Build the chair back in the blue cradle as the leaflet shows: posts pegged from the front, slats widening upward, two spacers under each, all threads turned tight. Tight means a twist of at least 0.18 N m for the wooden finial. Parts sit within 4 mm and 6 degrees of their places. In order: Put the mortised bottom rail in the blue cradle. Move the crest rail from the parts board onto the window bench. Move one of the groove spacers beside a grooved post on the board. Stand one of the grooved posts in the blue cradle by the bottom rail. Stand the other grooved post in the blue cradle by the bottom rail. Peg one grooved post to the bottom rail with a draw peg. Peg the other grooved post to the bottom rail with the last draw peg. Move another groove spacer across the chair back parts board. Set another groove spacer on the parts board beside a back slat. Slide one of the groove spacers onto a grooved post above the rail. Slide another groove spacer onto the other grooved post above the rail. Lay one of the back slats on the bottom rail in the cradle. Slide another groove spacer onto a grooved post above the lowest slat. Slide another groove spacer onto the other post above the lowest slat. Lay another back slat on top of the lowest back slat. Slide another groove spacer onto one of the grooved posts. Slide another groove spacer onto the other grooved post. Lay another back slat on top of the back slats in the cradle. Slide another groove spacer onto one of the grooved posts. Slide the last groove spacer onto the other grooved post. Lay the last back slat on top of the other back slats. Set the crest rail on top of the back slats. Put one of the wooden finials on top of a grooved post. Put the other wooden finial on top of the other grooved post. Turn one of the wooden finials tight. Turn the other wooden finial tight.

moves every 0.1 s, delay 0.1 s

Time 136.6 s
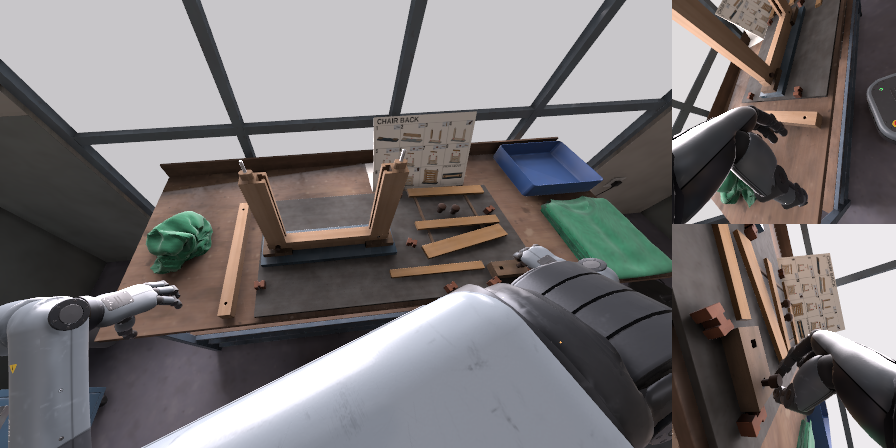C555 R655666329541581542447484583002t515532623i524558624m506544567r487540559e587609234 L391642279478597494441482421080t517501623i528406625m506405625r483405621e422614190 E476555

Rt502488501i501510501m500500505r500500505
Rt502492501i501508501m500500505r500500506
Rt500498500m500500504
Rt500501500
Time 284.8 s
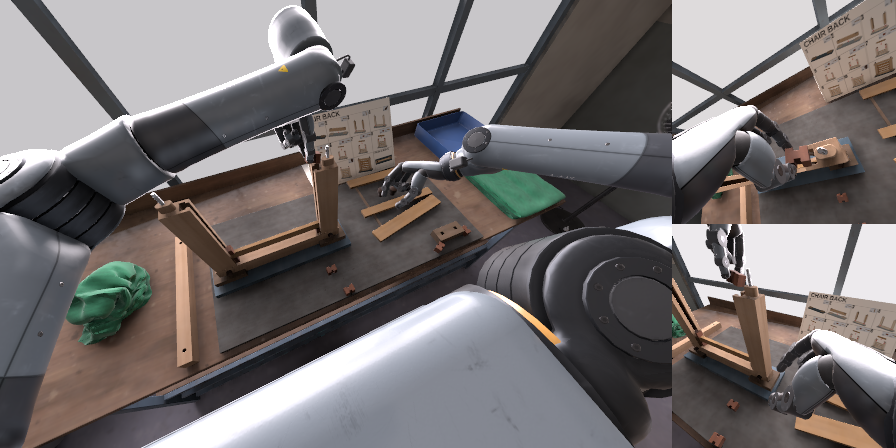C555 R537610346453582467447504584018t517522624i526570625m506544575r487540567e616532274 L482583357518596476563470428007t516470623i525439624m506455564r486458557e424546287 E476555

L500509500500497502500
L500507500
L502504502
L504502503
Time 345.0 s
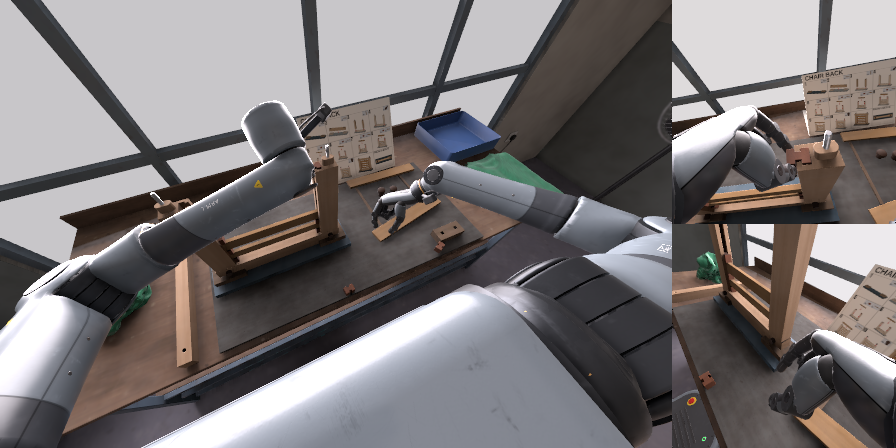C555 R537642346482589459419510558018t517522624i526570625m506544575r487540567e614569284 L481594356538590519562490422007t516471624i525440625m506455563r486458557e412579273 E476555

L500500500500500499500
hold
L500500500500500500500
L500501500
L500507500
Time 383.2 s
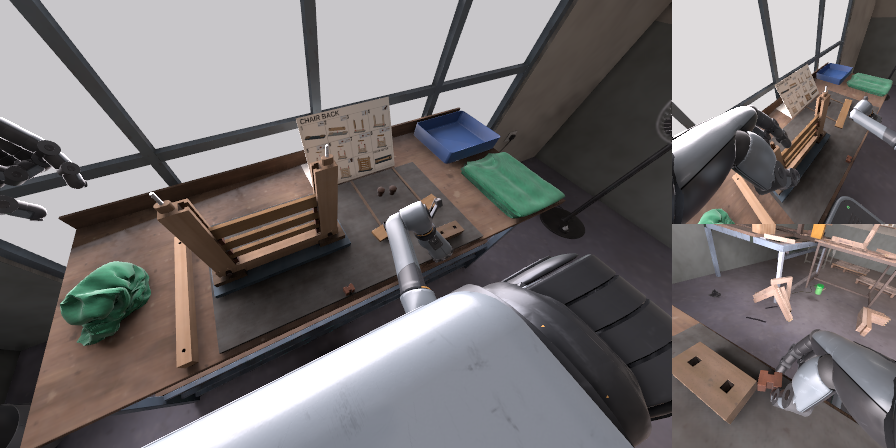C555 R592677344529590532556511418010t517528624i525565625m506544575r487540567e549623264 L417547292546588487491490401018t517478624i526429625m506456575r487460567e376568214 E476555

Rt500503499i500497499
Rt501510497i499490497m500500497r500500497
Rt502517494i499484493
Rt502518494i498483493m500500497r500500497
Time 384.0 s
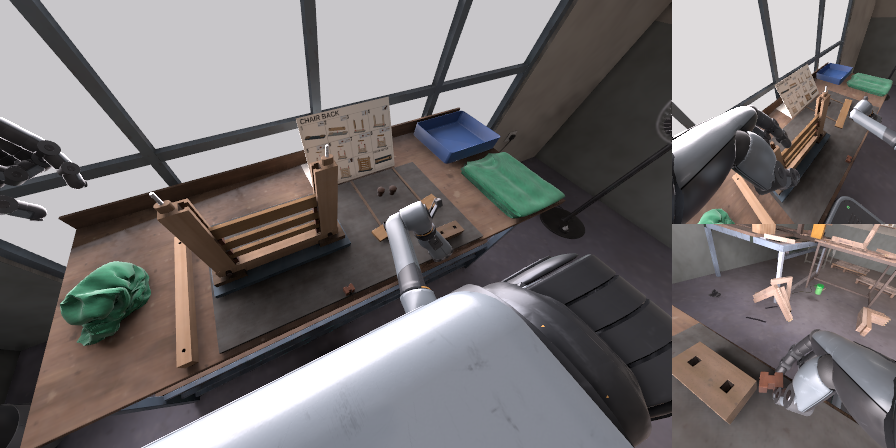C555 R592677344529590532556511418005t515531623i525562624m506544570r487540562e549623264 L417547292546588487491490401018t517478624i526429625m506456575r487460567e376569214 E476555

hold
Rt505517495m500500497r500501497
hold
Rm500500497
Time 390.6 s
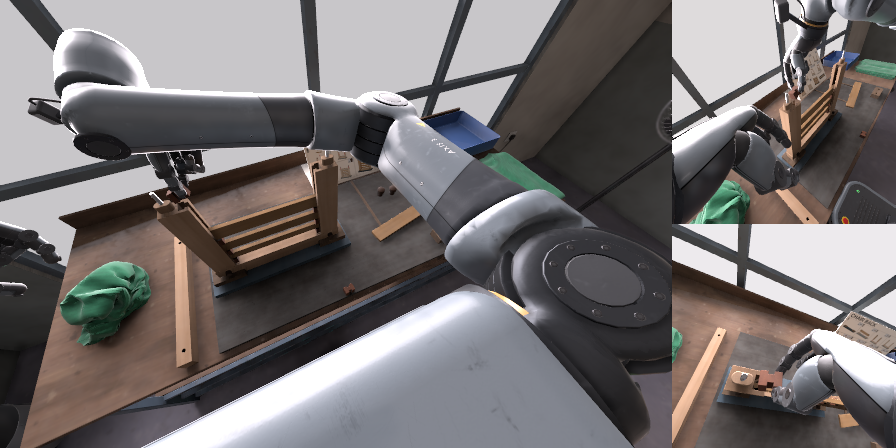C555 R422583329493594467490532594006t517531623i525563624m506545563r486543556e517550329 L390574280545588487491490401018t517478624i526429625m506456575r487460567e385581191 E476555

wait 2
R500505499499502499500
R500509498499504498500
R500510498
R500507499
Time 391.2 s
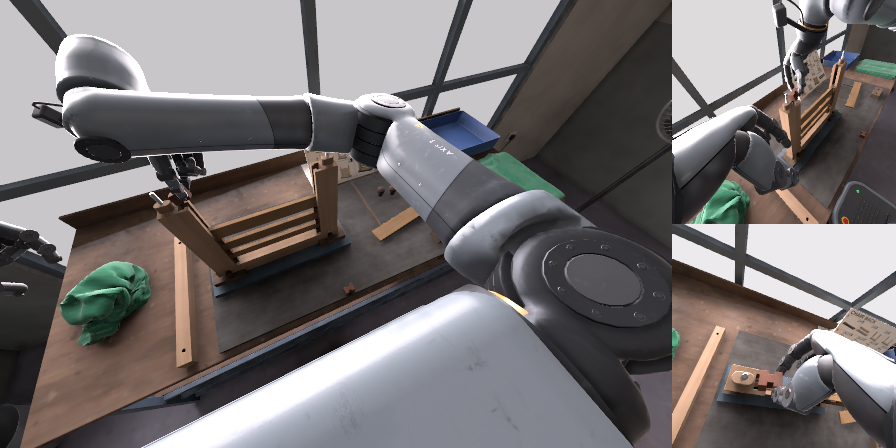C555 R422585328494594466493533594006t517531623i525563624m506545563r486543556e516551328 L390574280545588487491490401018t517478624i526429625m506456575r487460567e385581191 E476555

R498504499
R495502499
R496501501502500503500
R499501503504500507500
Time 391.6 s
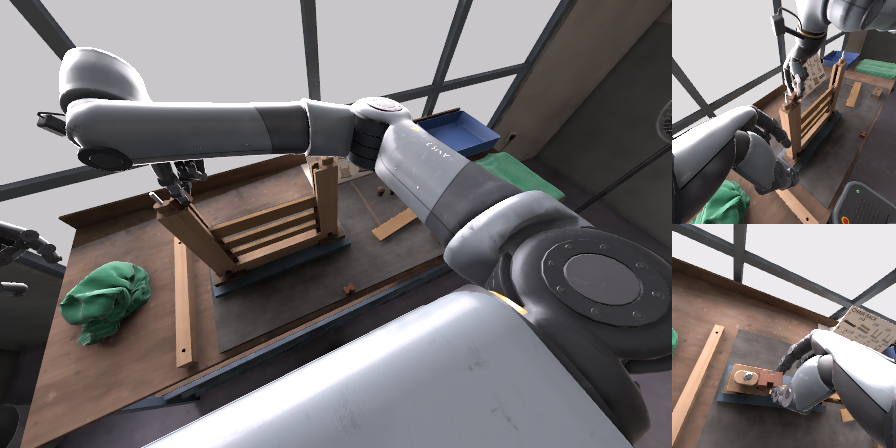C555 R421587328494594466493533594006t517531623i525563624m506545563r486543556e515552328 L390574280545588487491490401018t517478624i526429625m506456575r487460567e385581191 E476555

R502502502504500509500
R503502499504500509500
R503503498504500509500
R503503498505500509500
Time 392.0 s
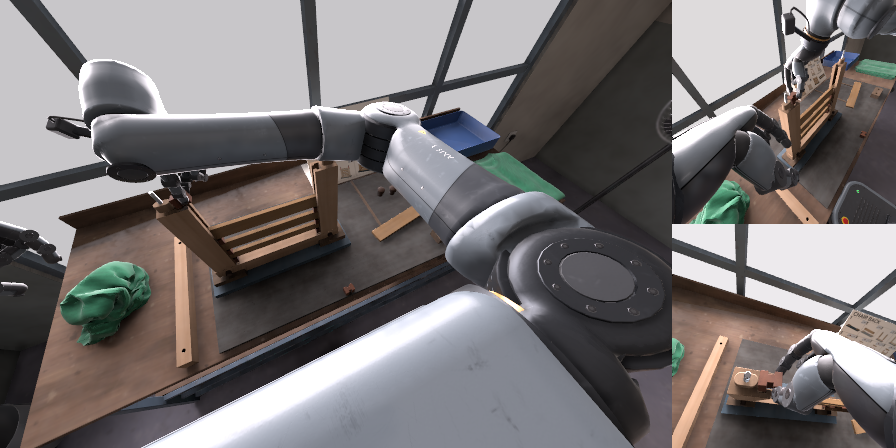C555 R421588328483594472490527596006t517531623i525563624m506545563r486543556e521555329 L390574280545588487491490401018t517478624i526429625m506456575r487460567e385581191 E476555

R504504498507501511500
R505505497508500512500
R504505497506500508500
R503505498503500504500
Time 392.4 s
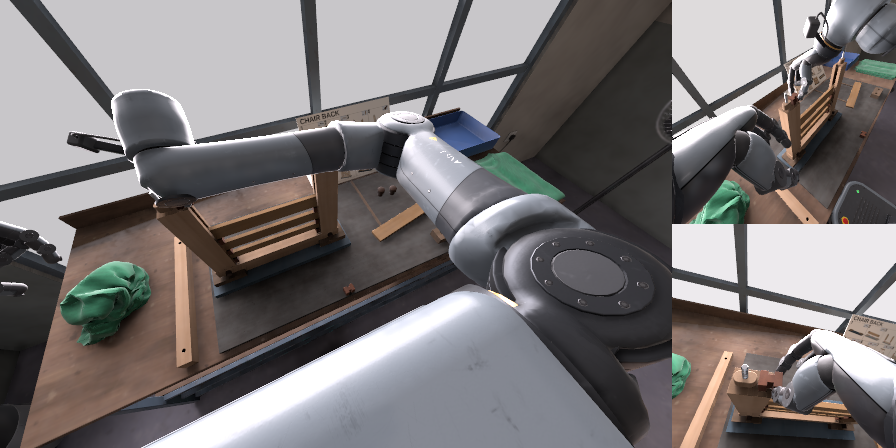C555 R422589328468593481487516598006t517531623i525563624m506545563r486543556e529560331 L390575280546588487491490401018t517478624i526429625m506456575r487460567e385581191 E476555

R501505499
R501507500500500501500
R501507500499500502500
R501507500499500503500e507502501
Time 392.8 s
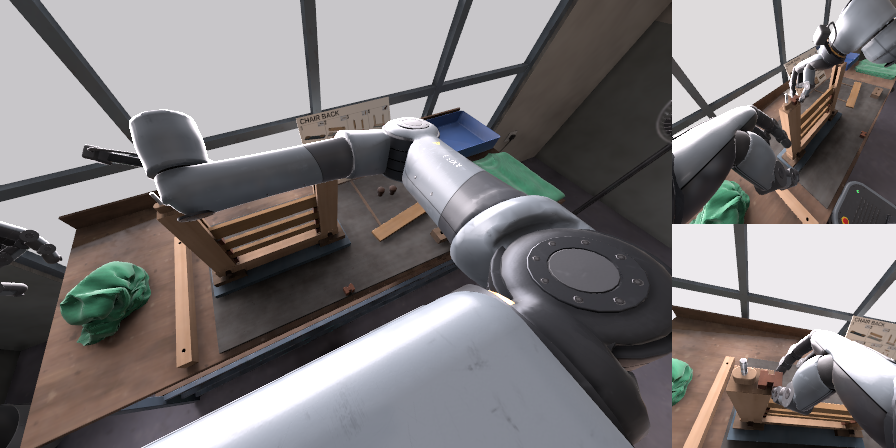C555 R423591327464592483486513598006t517531623i525563624m506545563r486543556e531562331 L390575280545588487491490401018t517478624i526429625m506456575r487460567e385581191 E476555

R501505500499500503500e505500501
Re502501500
hold
hold
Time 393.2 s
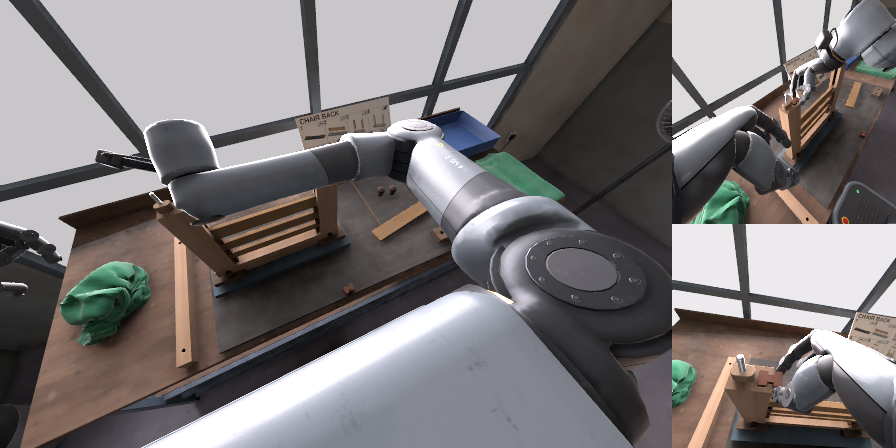C555 R423593327461590482486514598006t517531623i525563624m506545563r486543556e533563331 L390574280545588487491490401018t517478624i526429625m506456575r487460567e385581191 E476555

hold
hold
R500506500
R500514500501500501500
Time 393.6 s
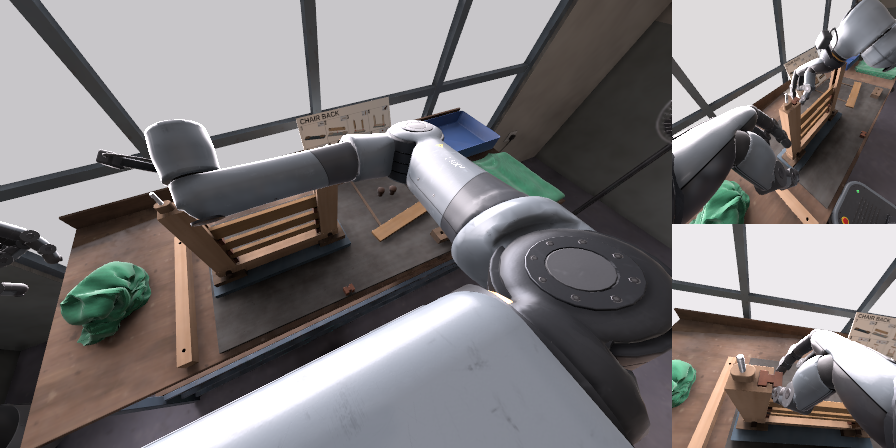C555 R423594327461590482486513598006t517531623i525563624m506545563r486543556e533563331 L390575280545588487491490401018t517478624i526429625m506456575r487460567e385581191 E476555

R500523500501500502500
R500529500501500502500
R500531501501500502500
R500529500501500502500
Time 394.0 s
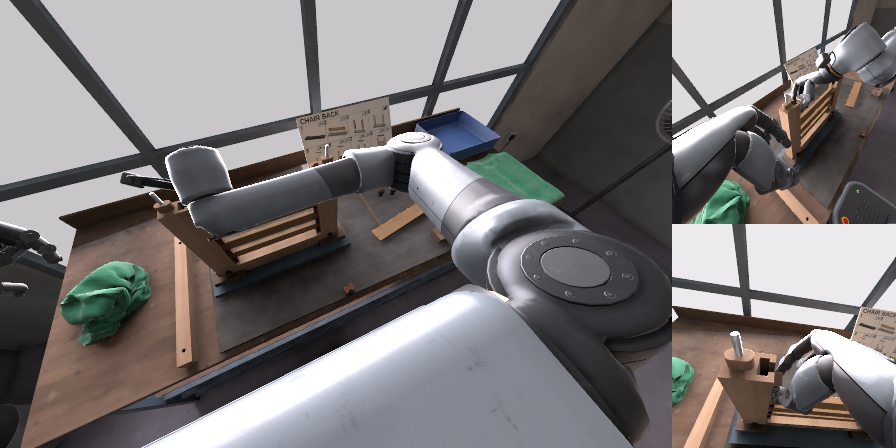C555 R423604327459589483486512598006t517531623i525563624m506545563r486543556e535568330 L390575280545588487491490401018t517478624i526429625m506456575r487460567e385581191 E476555

R500523500501500502500e504509498
R500517500
R500511500
R500507500
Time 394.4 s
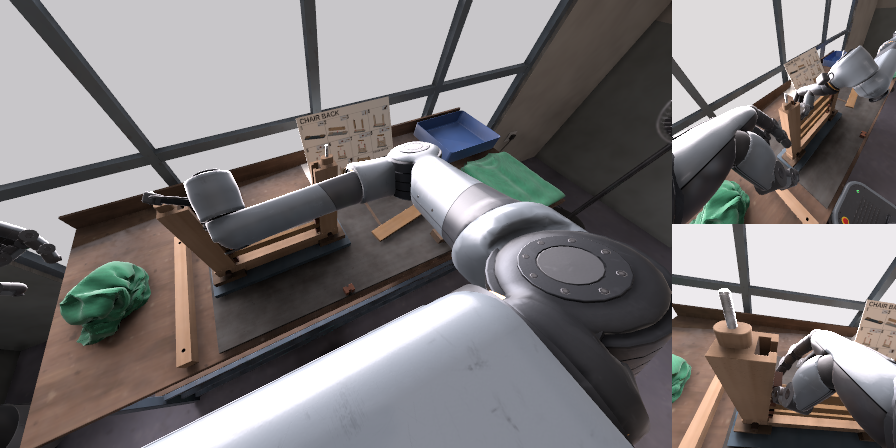C555 R423612327457589484485511598006t517531623i525562624m506545563r486543556e536572329 L390574280545588487491490401018t517478624i526429625m506456575r487460567e385581192 E476555

hold
hold
R499502501
hold
hold
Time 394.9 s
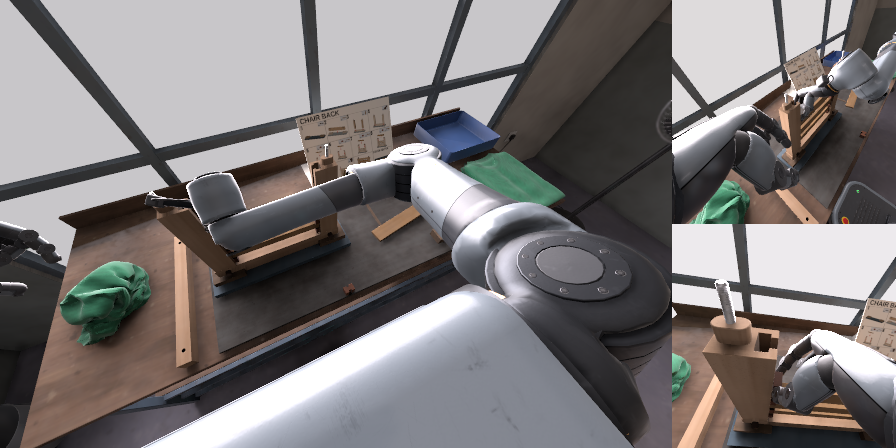C555 R423613327457589484485511598006t517531623i525562624m506545563r486543556e536573329 L390574280545588488491490401018t517478624i526429625m506456575r487460567e385581192 E476555

Rt503514496i499487496 Lt500501500i500499500
Rt501505499i500496499
Rt500499500i500501500
Rt500498500i500501500
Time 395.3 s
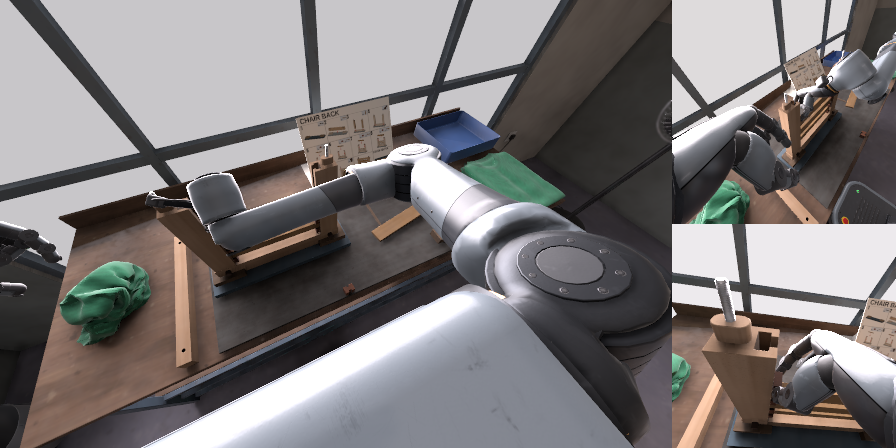C555 R423613327457589484485511598007t517530623i525563625m506545563r486543556e536573329 L390574280545588487491490401019t517478624i526429625m506456575r487460567e385581192 E476555

Rt500498500i500501500
Rt500498500i500502500
Rt501494500i501505500m500500502r500499502
Rt501493500i501505500m500499506r500499505
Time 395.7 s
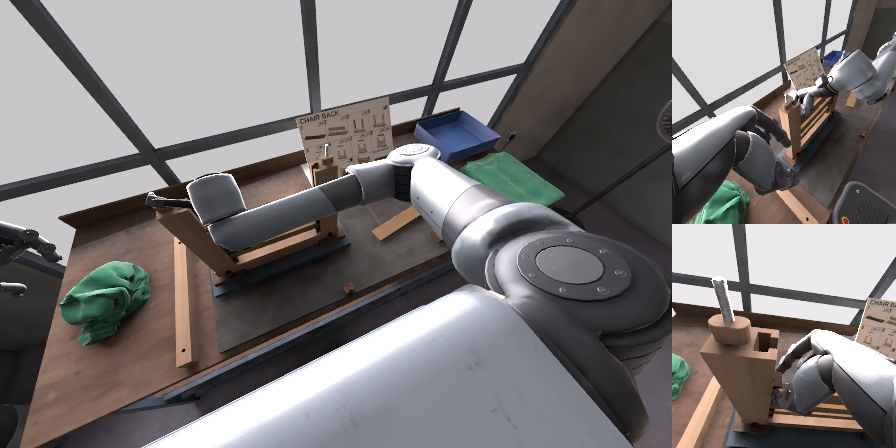C555 R423613327457589484485511598011t516528623i525565625m506545563r486543556e536573329 L390574280545588487491490401020t517478624i526428625m506456575r487460567e385581191 E476555

Rt501493500m500500506r500499505
Rt501495500m500500506r500499505
Rt501497500m500500506r500499505
Rr500499505
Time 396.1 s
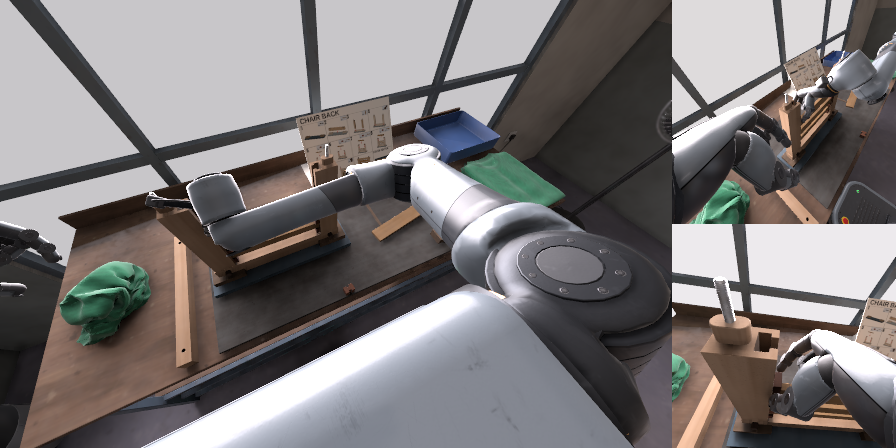C555 R423613327457589484485511598020t517520623i526570625m506545570r487542562e536573329 L390574280545588487491490401020t517478624i526428625m506456575r487460567e385581191 E476555

Rm500499503r500499504
Rt500502500m500500502
R501499500t500503500m500500501 L502500501
R504496501 L509504504
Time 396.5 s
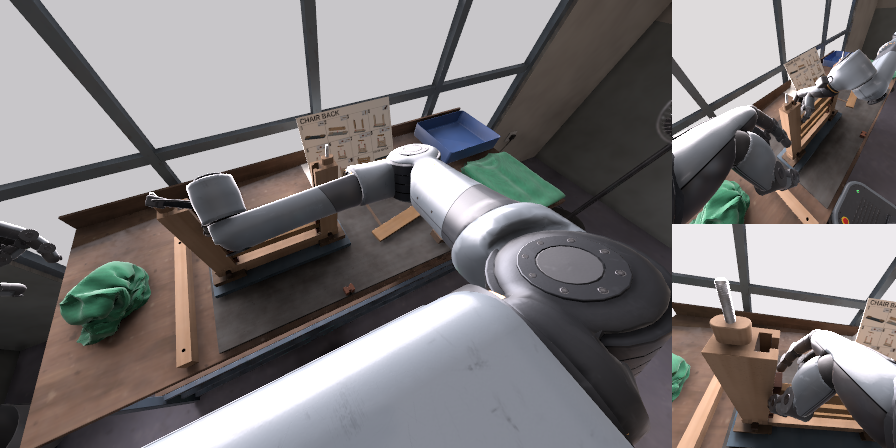C555 R423613327457589484485511598020t517520623i526570625m506544575r487540567e536573329 L391574280545588487491490401020t517478624i526428625m506456575r487460567e385581191 E476555

R508492503 L517509509
R512488505 L528515515
R514486507 L537519519499499500500
R513487506 L541522519496495498500
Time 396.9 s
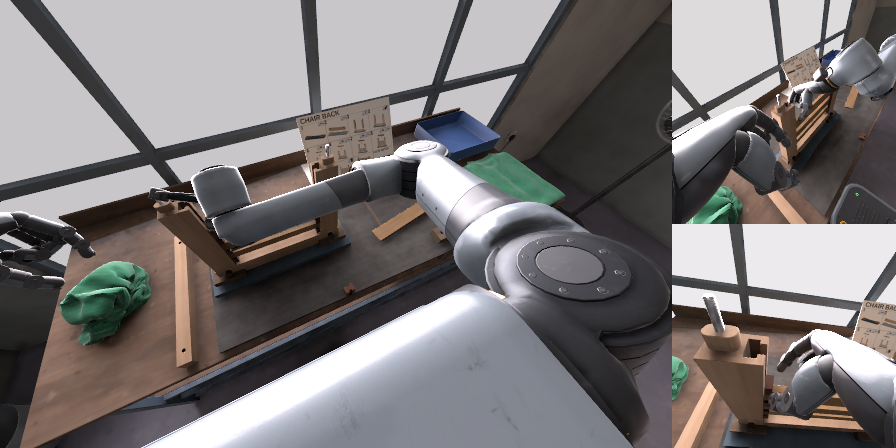C555 R426609329457589484485511598018t517522623i526570625m506544575r487540567e539572330 L400579285545588487492490401020t517478624i526428625m506456575r487460567e386582192 E476555

R510488504 L540524518493490497500
R510486503499500499500 L537524515489483495500
R512481502497499499500e512487504 L534524512485478494500
R518472503495499499500 L533525510482476495500
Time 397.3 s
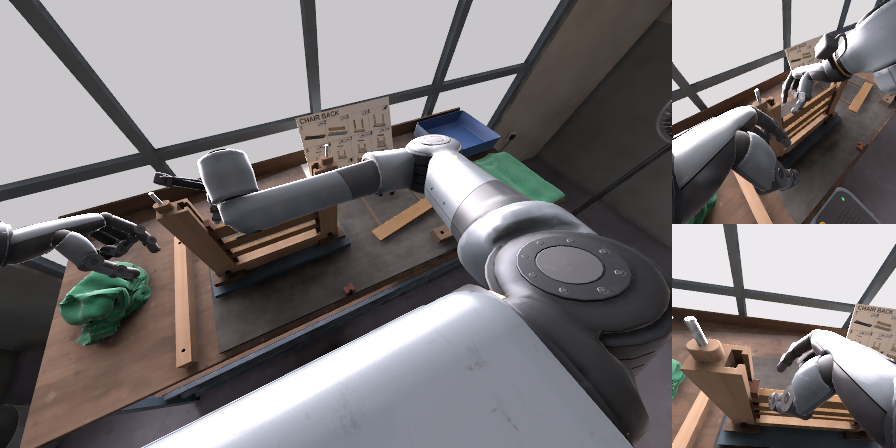C555 R431604331457589483485512598018t517522623i526570625m506544575r487540567e544569331 L416589292553583484508476403020t517479624i526428625m506456575r487460567e385582194 E476555

R525464505494499498500 L533525510480476497500
R530461506493498497500 L534525509480477500500
R532459506492497498500 L534526508482478502500
R533460506492496498500 L534527507485481505500
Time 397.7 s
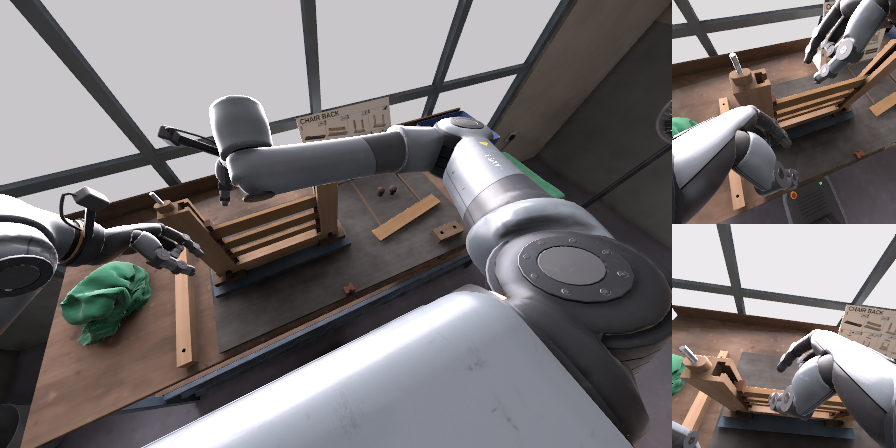C555 R442589332460588474483521596018t517522623i526570625m506544575r487540567e553562333 L431600296562576481538450422020t517479624i526428625m506456575r487460567e381578201 E476555

R535461506492496499500 L534527505487484507500
R537463506492495499500e535481494 L537529504489487510500
R540465506492494500500e536481491 L540531505492489512500e514522547
R542468507493493501500 L542533504498491513500
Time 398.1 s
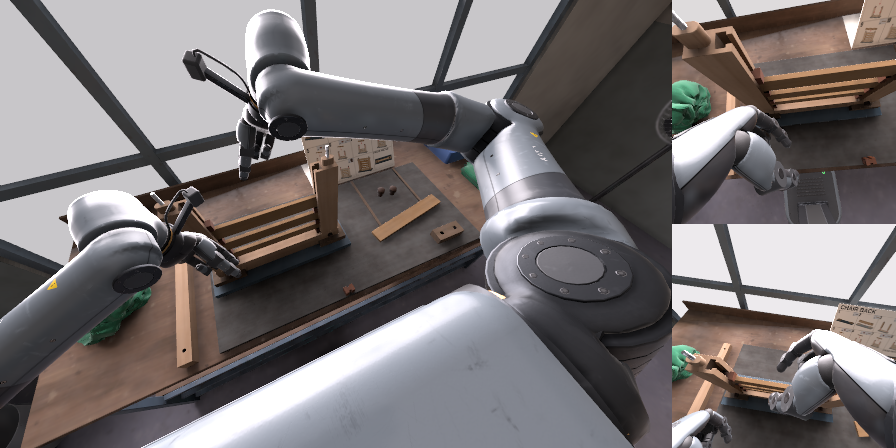C555 R458573334463585463477531592018t517522623i526570625m506544575r487540567e566555331 L446613299557580480560443444020t517479624i526428625m506456575r487460567e382582219 E476555

R545471507494492501500 L543535503503494514500
R547475507495491502500 L543536502508498513500
R548480507496490503500 L542536501514501511500
R549485508498489504500 L541537501519504508500
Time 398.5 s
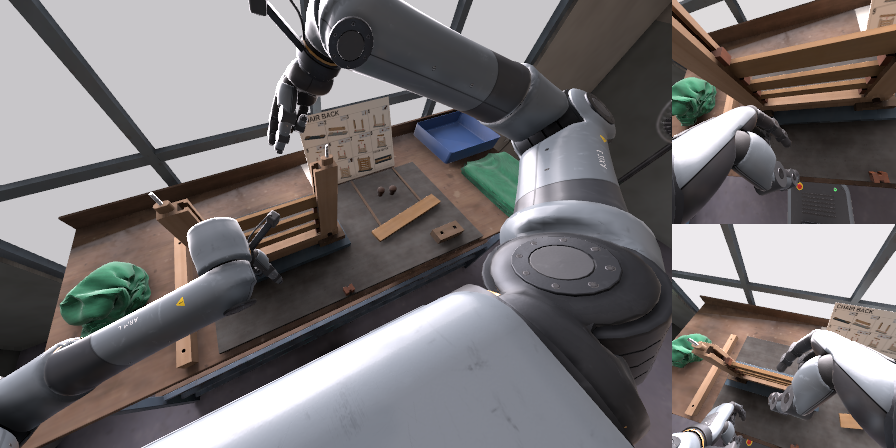C555 R477561337466581452466537587018t517522623i526570625m506544575r487540567e583549324 L463628301542590489573459445020t517479624i526428625m506456575r487460567e390591235 E476555

R551490508499488505500 L541537501522506505500e518517506
R552497508501488505500 L540538501521507502500e517516503
R552502508503488505500e535491460 L540539501518507500500e520518502
R550508507505487504500e527506466 L539539503512505499500e525519504
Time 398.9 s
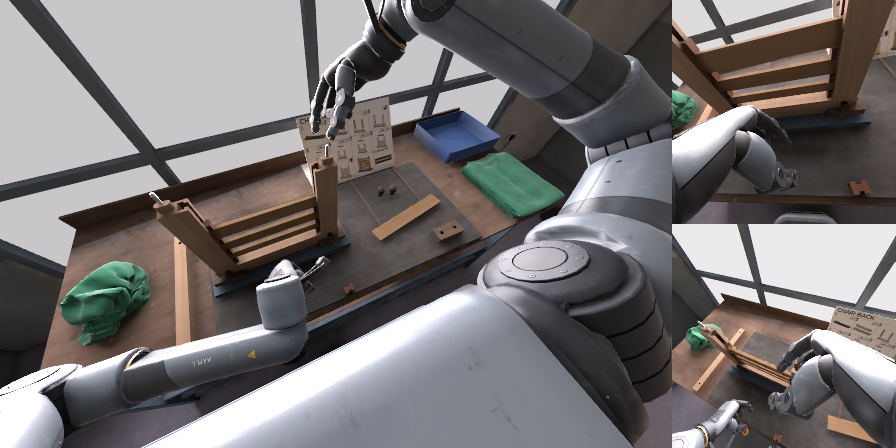C555 R498558340469579447450533580018t517522623i526570625m506544575r487540567e600545310 L481644303535593513570483430020t517479624i526428625m506456575r487460567e399599240 E476555

R548512506506487504500e519525474 L537537504507502499500e529519507
R548517507507487504500e514538478 L536537506503501499500e532518508
R548522507508486503500 L535536508e534516508
R546525506509486502500 L529529507e529512507
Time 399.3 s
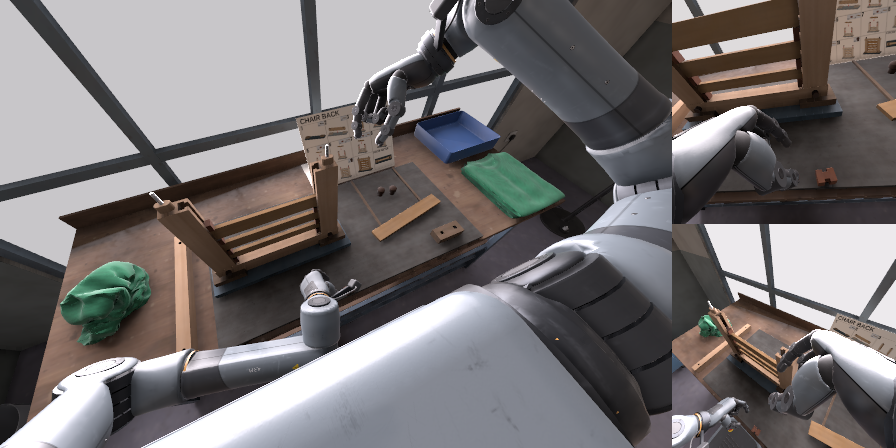C555 R519564343474582450433522571018t517522623i526570625m506544575r487540567e610554297 L497660305536591521567490427020t517479624i526428625m506456575r487460567e411607243 E476555

R542525505510487501500 L520521504e521508505
R532521504508490501500 L509512502
R522516502506493500500 L502504500
R512509502503496500500
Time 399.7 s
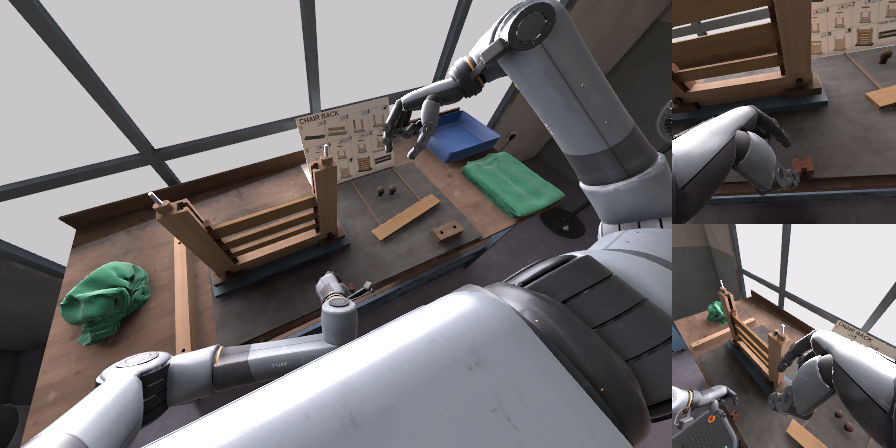C555 R535573345479588457422511561018t517522623i526570625m506544575r487540567e612568289 L504668307536591520567490427020t517479624i526428625m506456575r487460567e421611245 E476555

R504503501
hold
hold
L501504501
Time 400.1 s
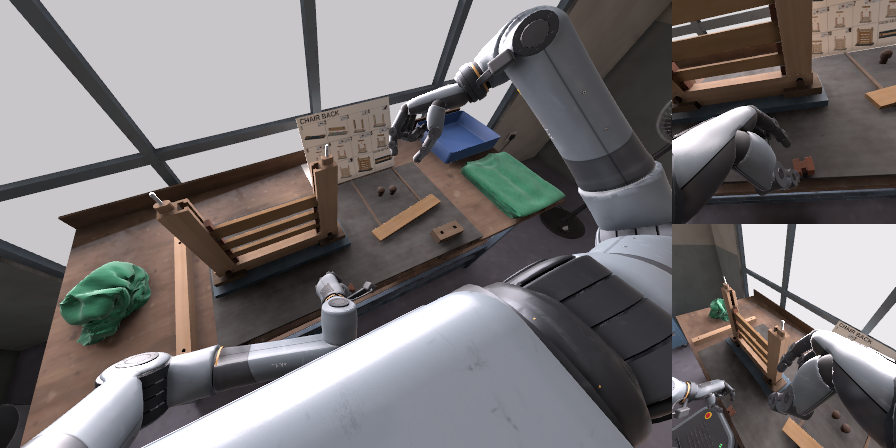C555 R537574345480589458420510560018t517522623i526570625m506544575r487540567e612570287 L504668307536591520567489427020t517479624i526428625m506456575r487460567e421611245 E476555

L501509501
L502513501500501500500
L502515501
L502516501
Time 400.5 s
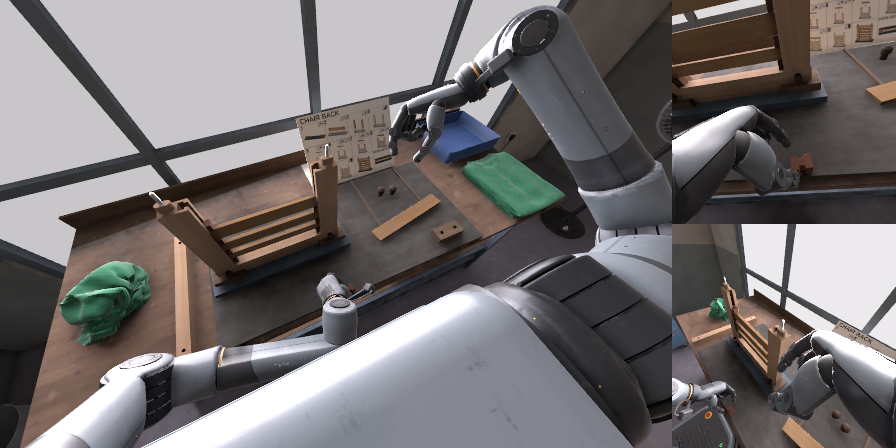C555 R537574345480589458420510560018t517522623i526570625m506544575r487540567e612570287 L505672307537591520567489426020t517479624i526428625m506456575r487460567e422611245 E476555

L501514500
L501510500e503500502
L501507500
L501504501
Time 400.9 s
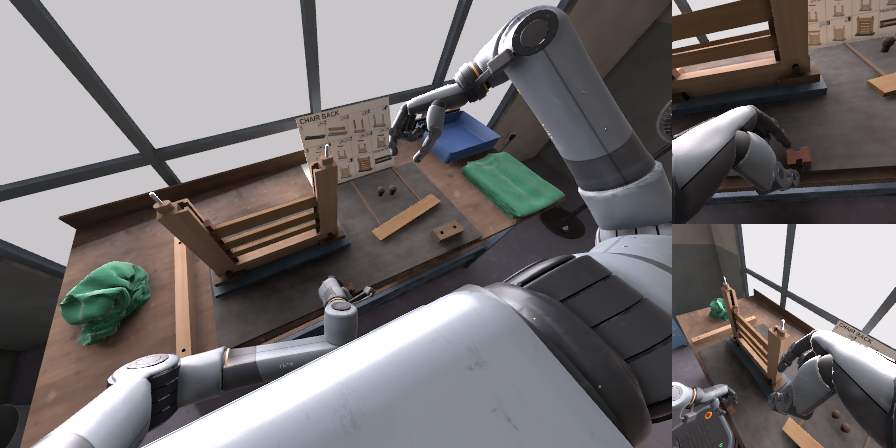C555 R537574345480589458420510560018t517522623i526570625m506544575r487540567e612570287 L506677308537591520567489426020t517479624i526428625m506456575r487460567e424612245 E476555

hold
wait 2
Lt500494500i499506500
hold
Lt500494500i499506500
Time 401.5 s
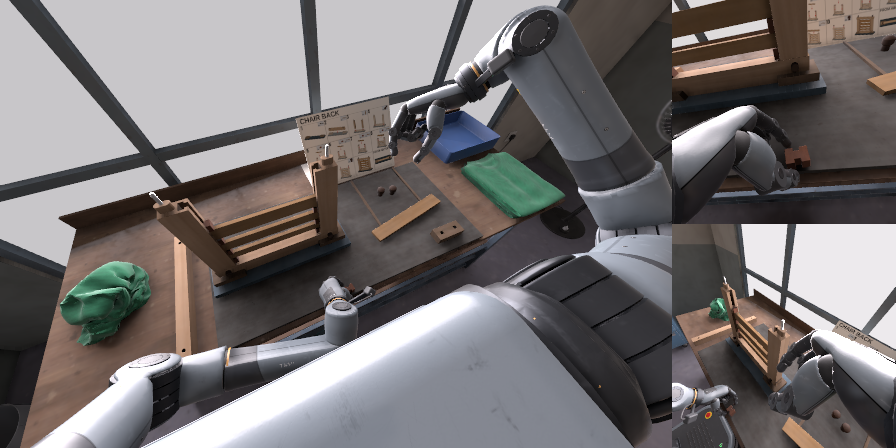C555 R537574345480589458420510560018t517522623i526570625m506544575r487540567e612570287 L506678308537591520567489426018t517478624i526429625m506456575r487460567e425612245 E476555

Lt500495500i499507500
Lt500495500i499506500
Lt500495500i499507500
Lt501493498i500508497m500500499r500500499
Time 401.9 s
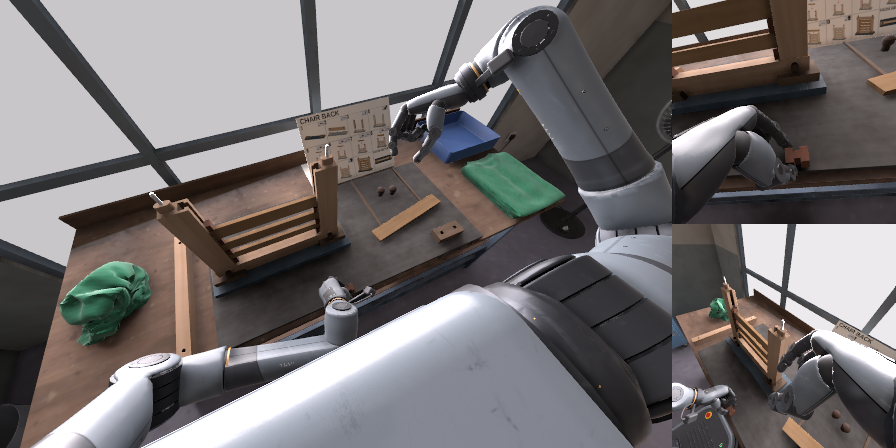C555 R537574345480589458420510560018t517522623i526570625m506544575r487540567e612570287 L506678308537591520567489426009t517472624i525437626m506456575r487460567e425612245 E476555

Lt502486495i499515494m500500497r500500497
Lt502479493i498520491
Lt503480493m500500497r500500497
R500500500 Lt504479493m500500497r500500497
